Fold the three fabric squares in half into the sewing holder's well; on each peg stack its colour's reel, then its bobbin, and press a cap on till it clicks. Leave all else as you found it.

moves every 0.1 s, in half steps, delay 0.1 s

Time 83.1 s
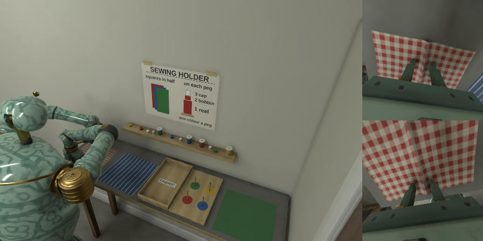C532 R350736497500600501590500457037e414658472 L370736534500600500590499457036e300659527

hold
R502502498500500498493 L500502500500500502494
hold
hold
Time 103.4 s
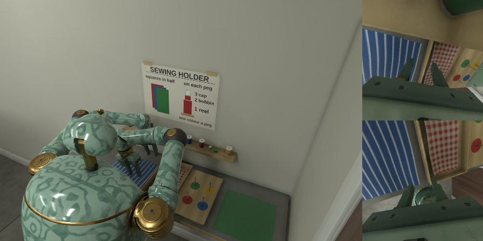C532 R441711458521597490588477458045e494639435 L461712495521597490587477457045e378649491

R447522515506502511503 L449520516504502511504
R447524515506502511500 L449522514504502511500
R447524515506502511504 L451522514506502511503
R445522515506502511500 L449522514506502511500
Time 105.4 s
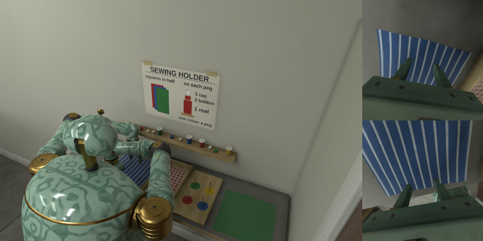C532 R413730467500600500588500453056e478659439 L435730504500600500588500453056e366655491

R500518500 L502518498
R500514498 L503516496
R500510498 L500512498
R500510498 L500510500
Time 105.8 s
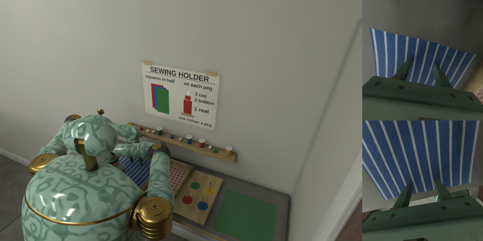C532 R413734467500600500588500453056e477661439 L436735503500600500588500453056e367657492

R500510500 L500508500
R500506500 L500506498
hold
hold
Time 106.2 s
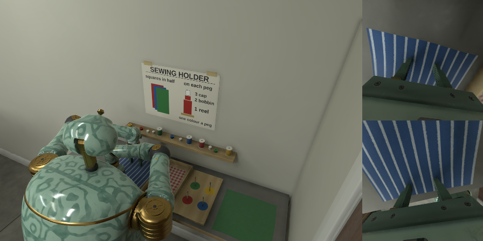C532 R413736467500600500588500453056e477662439 L436736504500600500588500453055e367658492

R500504500500500500493 L498504498500500500492
hold
hold
R500504498
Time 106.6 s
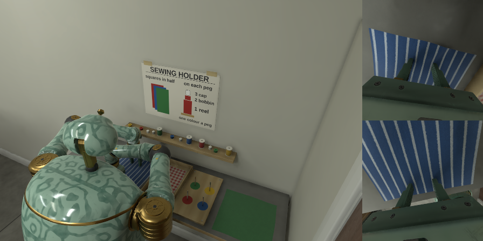C532 R413736467499600500588501453049e478662439 L436736503501600500588499453048e367658492

R500504498500500498493 L498504500500500502495
hold
hold
hold
R502504498498500500494 L498504500500500500493
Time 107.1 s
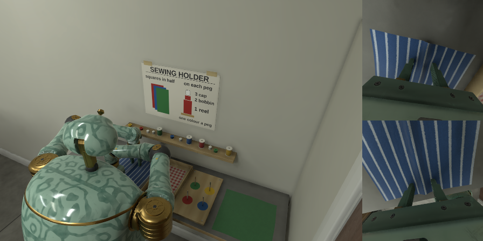C532 R412736467500600501588501453042e477662439 L436736503500600500588500453043e367658492

hold
hold
hold
R500504498500500498494 L498504500500500502494
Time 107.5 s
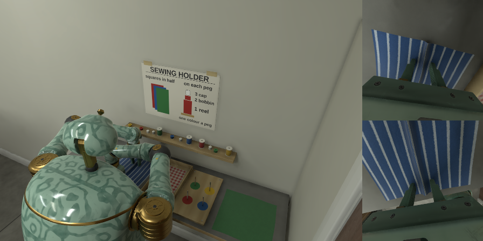C532 R412736467499600500588501453037e478662439 L436736503501600500588499453036e367658492

hold
hold
hold
R502504498498498500493 L498504500500500500494
hold
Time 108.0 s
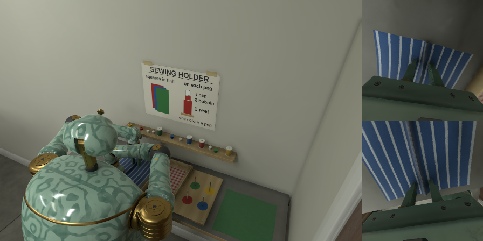C532 R412736467500600501588501453031e477662439 L436736503500600500588500453030e367658492

hold
hold
R500504500500500498494 L498504500500500502493
hold
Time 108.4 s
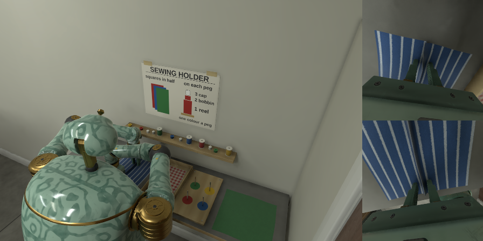C532 R412736467499600500588501453018e478662439 L436736503501600500588499453018e367658492

hold
hold
R502504498500500500494 L498504500500500500494
hold
hold
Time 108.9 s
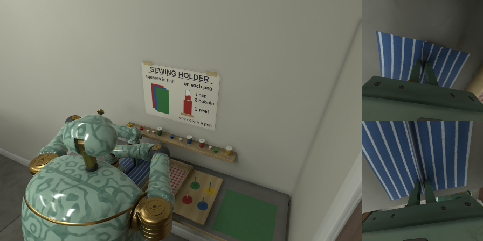C532 R412736467500600501588501453012e477662439 L436736503500600500588500453012e367658492

hold
R502504498498500498495 L498504500500500500495
hold
R500504500
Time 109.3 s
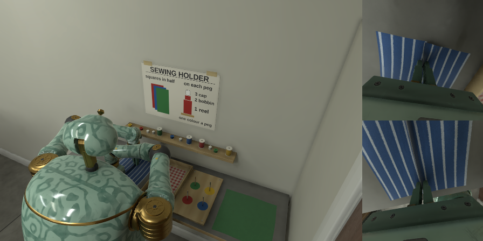C532 R413736467500600500588500453005e477662439 L436736503501600500588499453005e367658492

R500504500500500500500
R500504500500500500495 L498504500500500502495
hold
hold
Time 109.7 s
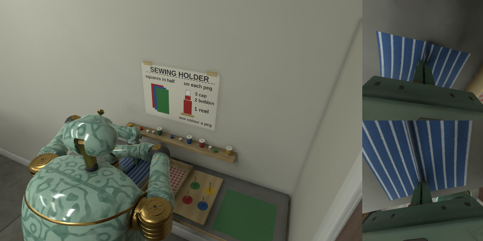C532 R413736467500600500588500453002e477662439 L436736503500600500588500453002e367658492

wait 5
R500496500 L500496500
R500488500 L500486500
R500472500 L500472498
R500460498 L500460498
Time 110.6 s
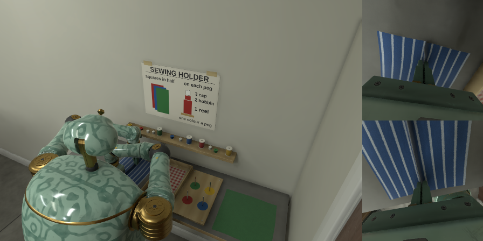C532 R413734467500600500588500453002e477662439 L436734504500600500588500453002e367657492

R500456498 L500456498
R500458500 L500458500
R498458500 L498458500
R498458498 L500456500
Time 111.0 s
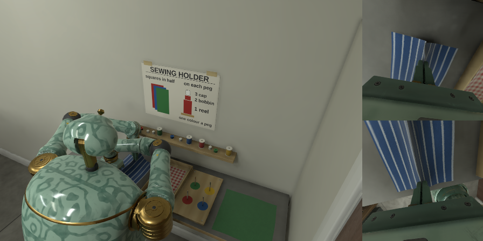C532 R413725467500600500588500453002e478656439 L436725504500600500588500453002e366652491

R500458498 L500456498
R500458500 L500458498
R500458500 L500458500
R500456498 L502458498
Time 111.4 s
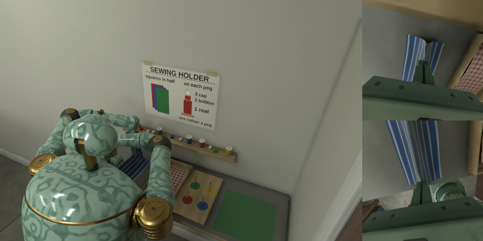C532 R413716467500600500588500453002e479650439 L436716504500600500588500453002e365647491

R509456495 L511456498
R519458493 L517456495
R523458494 L521456493
R523458494 L521458493500498500500
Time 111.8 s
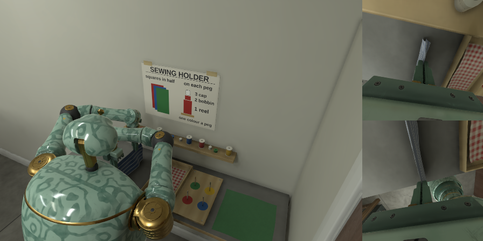C532 R415707466500600500588500453002e481644438 L438707503500600500588500453002e367642490

R522456491498498500500 L521458495
R526458490e530482493 L523460494
R535470488500498500500 L532470489500498500500
R545484485 L543482487
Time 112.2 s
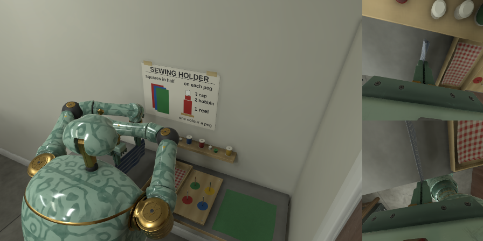C532 R421698465500600500589500454002e487639436 L443698502500600500589500454002e371637489

R552490482 L549488486502498498500
R552490480498498500500 L549488484
R550488480 L547488484500498498500
R552488480498498500500 L547488486
